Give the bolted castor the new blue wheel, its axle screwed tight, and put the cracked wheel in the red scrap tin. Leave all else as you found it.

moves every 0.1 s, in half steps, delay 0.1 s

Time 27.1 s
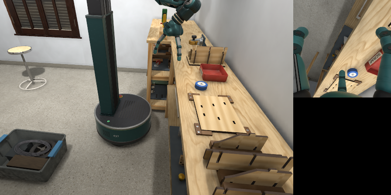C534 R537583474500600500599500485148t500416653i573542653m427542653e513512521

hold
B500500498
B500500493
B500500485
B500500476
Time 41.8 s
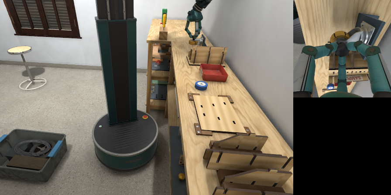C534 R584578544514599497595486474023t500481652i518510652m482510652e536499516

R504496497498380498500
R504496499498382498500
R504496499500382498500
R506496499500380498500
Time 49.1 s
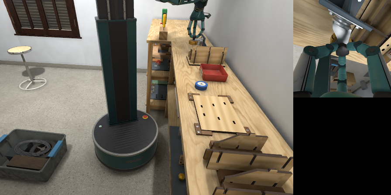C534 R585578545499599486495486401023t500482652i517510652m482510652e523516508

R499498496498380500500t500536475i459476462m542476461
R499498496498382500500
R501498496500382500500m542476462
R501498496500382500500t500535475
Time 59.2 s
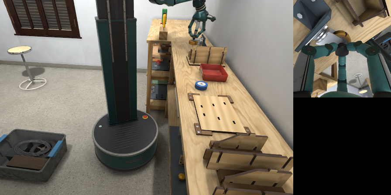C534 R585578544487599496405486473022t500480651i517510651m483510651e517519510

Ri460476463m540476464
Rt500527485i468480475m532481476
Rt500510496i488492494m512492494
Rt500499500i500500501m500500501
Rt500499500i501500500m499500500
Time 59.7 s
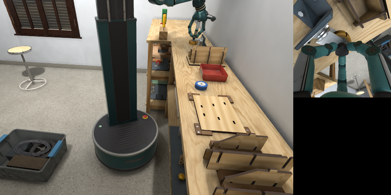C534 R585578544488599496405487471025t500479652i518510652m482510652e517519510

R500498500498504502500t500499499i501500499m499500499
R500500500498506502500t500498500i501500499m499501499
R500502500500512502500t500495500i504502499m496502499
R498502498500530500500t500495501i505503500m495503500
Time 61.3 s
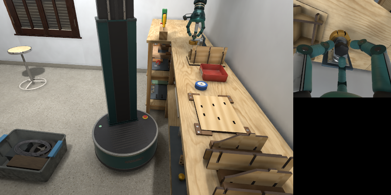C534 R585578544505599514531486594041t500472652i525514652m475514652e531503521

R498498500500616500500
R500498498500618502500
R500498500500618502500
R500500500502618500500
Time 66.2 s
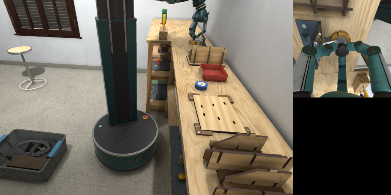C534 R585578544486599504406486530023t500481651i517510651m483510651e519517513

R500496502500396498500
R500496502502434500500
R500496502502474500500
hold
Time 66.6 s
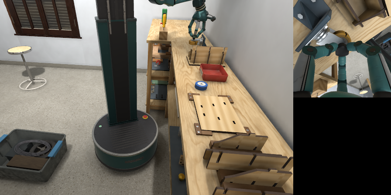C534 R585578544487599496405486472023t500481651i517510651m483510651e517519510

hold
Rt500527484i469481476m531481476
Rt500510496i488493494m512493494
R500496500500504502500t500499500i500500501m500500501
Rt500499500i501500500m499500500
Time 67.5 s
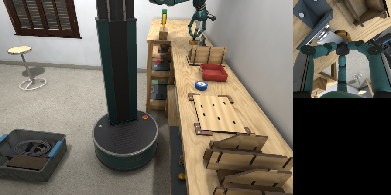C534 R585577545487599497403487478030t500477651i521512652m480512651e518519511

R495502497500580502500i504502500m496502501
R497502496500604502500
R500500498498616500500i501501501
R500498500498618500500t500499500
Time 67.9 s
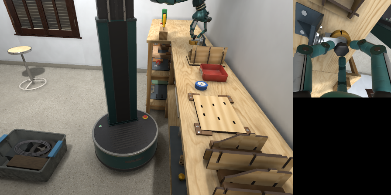C534 R584577544487599506409485538040t500472652i525514652m476514652e520516514

R500500500500618500500
R500500498500618500500
R498500498498618500500
R498498500498618500500
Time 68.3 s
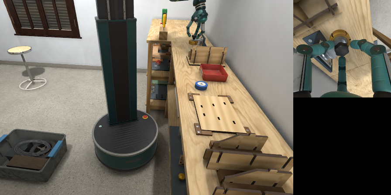C534 R585577544496599514468485594041t500471652i525514653m476514652e527508519

R498498500500618502500
R500498500500618502500
R500500500500618500500
R498500500500618500500
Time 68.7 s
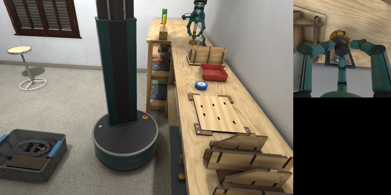C534 R584577544506599513541486590041t500471652i525514653m476514652e533500521

R498498498500616502500
R498498500500616502500
R500498500500618500500
R500500500502618500500
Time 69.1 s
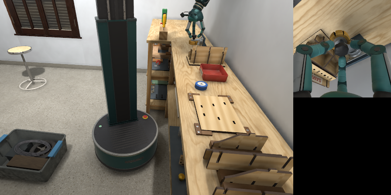C534 R584577545514599504595486529041t500471652i525514653m476514652e538495519

R502500500502618500500
R502500500502618500500
R500500500500618500500
R500502500500616500500
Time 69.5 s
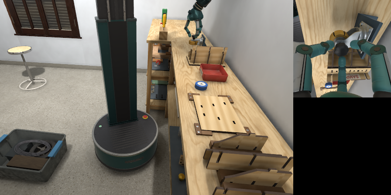C534 R585577544511599491578486439041t500471652i525514653m476514652e532507512

R500502502502618500500
R500500500502616500500
R500500500502610500500
R500500500500594500500
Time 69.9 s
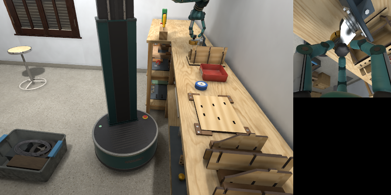C534 R585577544502599486516486402041t500471652i525514653m476514652e526513509

R500500500500558498500
R500500500500522498500
hold
hold
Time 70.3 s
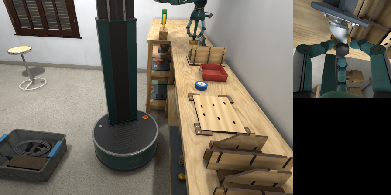C534 R585577545496599487472486405041t500471652i525514653m476514652e522517508

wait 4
R500500498
hold
hold
hold
R498500500500504500500t500504501i495497500m504498501
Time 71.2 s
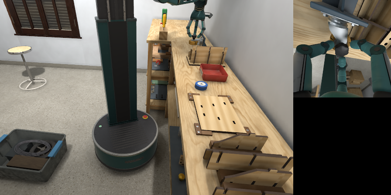C534 R585577544496599487472486405041t500471652i525514653m476514652e522517508

R498500502500508500500
Rt500505500i495497500m504498500
Rt500506500i495497500m505497500
R500498500500498500500t500506500i495497500m505497500
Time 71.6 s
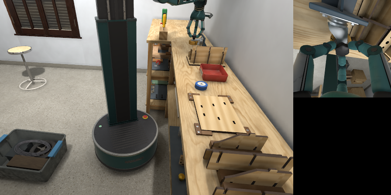C534 R584577545496599487469486406029t500477653i520511653m480511653e521517508

R500500500500492500500t500506500i499499500m505497500
R500500500500472500500t500508496i490494495m510494495
R500500498500450500500t500522487i472484481m527484481
R500500498500420500500t500527483i465480474m534481474
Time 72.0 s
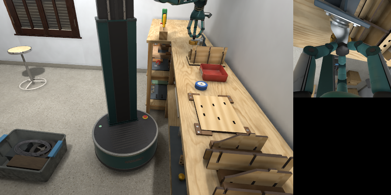C534 R584577545499599486487486402024t500480652i518510652m483510653e523516508

R500498498500396500500i467481475
R500498498500384500500t500529482i464479471m536480471
R500498498500382500500t500532479i461477466m539478466
R500496498498382500500t500535476i458476461m541476461
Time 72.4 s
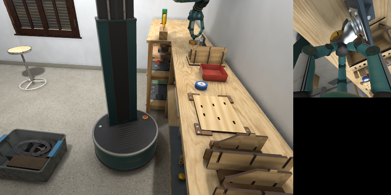C534 R584578544509599489561486422023t500481652i517510652m483510652e530509511

R502496498498382500500
R502496498498382500500
R502496498498382500500
R502496498498382500500
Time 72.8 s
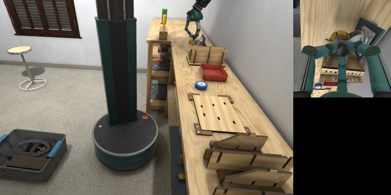C534 R584578544514599500599486493022t500481651i517510652m483510652e536500516

R504496499498380500500
R504496499498380500500
R504496499500380498500
R504496499500382498500
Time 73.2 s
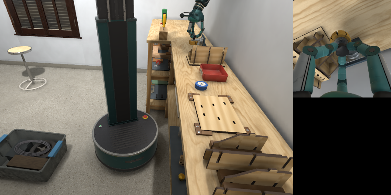C534 R584578544509599511570486570022t500481651i517510652m483510652e536496520

R502496502499382496500
R502496502499382496500
R502496502500382498500
R503496504500380498500
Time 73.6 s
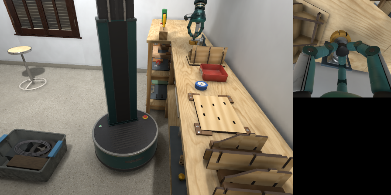C534 R585578544498599514493485599022t500481651i517510652m483510652e529506519

R501496504500380498500
R501496504501382496500
R501496504502382498500
R498496502502382498500
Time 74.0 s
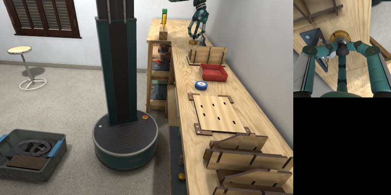C534 R585578544489599509428486568022t500481652i517510652m483510652e523512517

R498496502502382498500
R498496502502384498500
R498496502502392500500
R498496500502432500500
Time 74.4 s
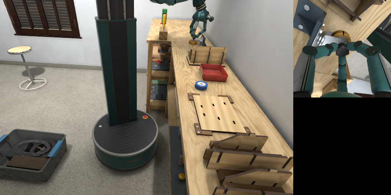C534 R585577544486599498401486492022t500481652i517510652m483510652e518518512

R498496500504474499500
hold
R500496500502500500500
Rt500527484i466480474m534481474
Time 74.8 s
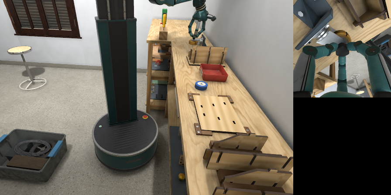C534 R585577544487599496405486472022t500481652i517510652m483510652e517519510

Rt500510496i487492494m513493494
Rt500499500i500500501m500500501
Rt500499500i501500500m499500500
R500498500500502500500t500499499i501501499m499500499
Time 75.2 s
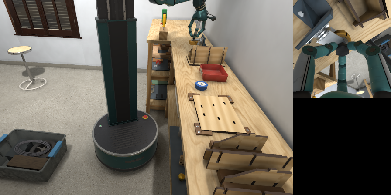C534 R585577544487599496405486472027t500479652i519511653m481511653e517519510

R500500500500506500500t500499499i501501499m499501499
R498500500500512500500t500495500i504503499m496503499
R498498498500528500500t500493501i505503500m494503500
R498500498500550502500t500495501
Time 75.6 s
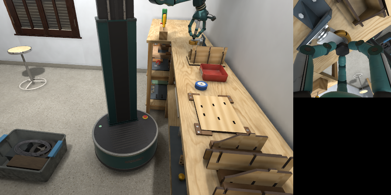C534 R585577544487599498403486482036t500474652i523513652m477513652e517519511

R500500498500580502500m498501500
R500500498500604500500t500499500
R500500498498616500500
R500500500498618500500
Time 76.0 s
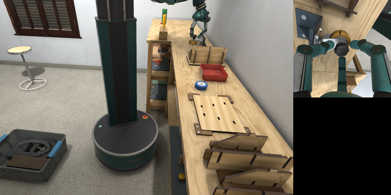C534 R585577544487599506409486538041t500472652i525514652m475514652e519517513

R498500500500618500500
R498500500500618500500
R498500500500618500500
R500498500498616500500
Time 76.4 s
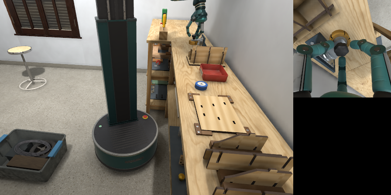C534 R584577544498599514479485597041t500471652i525514652m475514652e526508519

R500498498500616502500
R500498500500618502500
R498500500500618502500
R498498500500618500500
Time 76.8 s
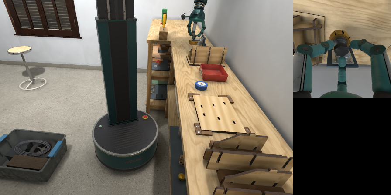C534 R584577544507599512550486585041t500471652i525514652m475514652e533501521

R498498498500618500500
R500498500500618500500
R500500500500616502500
R500500502502618502500
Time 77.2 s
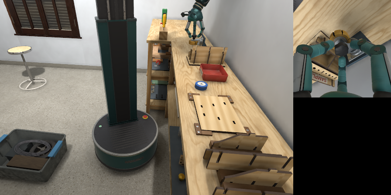C534 R584577544514599501599486509041t500471652i525514652m475514652e537497518

R502500500502618500500
R502500500500618500500
R500500500500618500500
R500500500502618500500
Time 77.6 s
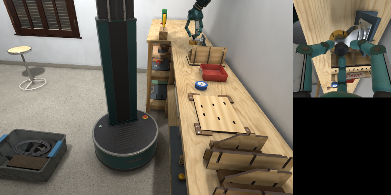C534 R585577544510599489571485431041t500471652i525514652m475514652e532506512

R500502500502616500500
R500500500502616500500
R500500500500610500500
R500500500500594500500
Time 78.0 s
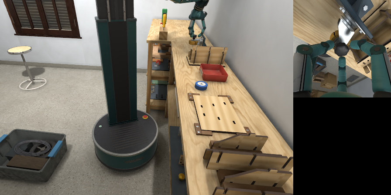C534 R585577544499599486497486401041t500471652i525514652m475514652e524515508

R500500502500558498500
hold
hold
hold
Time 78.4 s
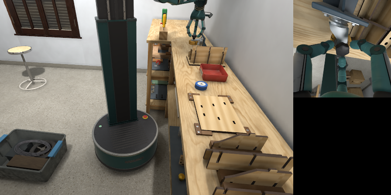C534 R585577545496599487472486405041t500471652i525514652m475514652e522517508

R500502498500494500500t500505500i496498500m504498500
R500502498500490500500
R500500498500492500500t500505500i496498500m504498500
Rt500505500i496497500m504498500
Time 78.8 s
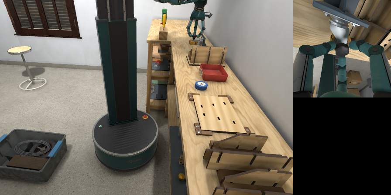C534 R585577544497599486476486404033t500476652i522513652m478513652e522517508

R500500500500498500500t500505500i496498500m504498500
Rt500501500i496497500m504498500
R500500498500494500500t500499500i498499500m500500499
R500500498500484500500t500515493i483490490m518490490
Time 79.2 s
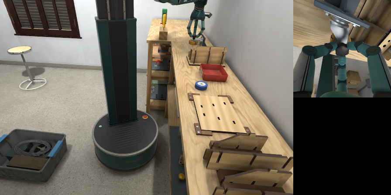C534 R585577544497599486479486403028t500478653i519511653m481511653e522516508

R500500500500464500500t500529484i467481476m533481476
R498500500500442500500t500531481i465480472m535480473
R498500498500414500500t500527485i469482477m531482478
R498498498498394500500t500528484i468481475m533481476
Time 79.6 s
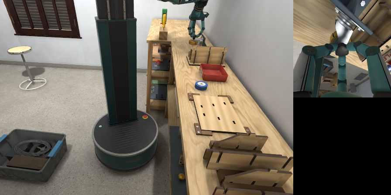C534 R585577544503599486518486403023t500480652i517510652m482510651e525514509

R498498498498384500500
R500498498498382502500t500531480i464479470m536479471
R499498496500382502500t500534477i461477465m539477466
R499498496500382500500t500536476i460477463m540476464
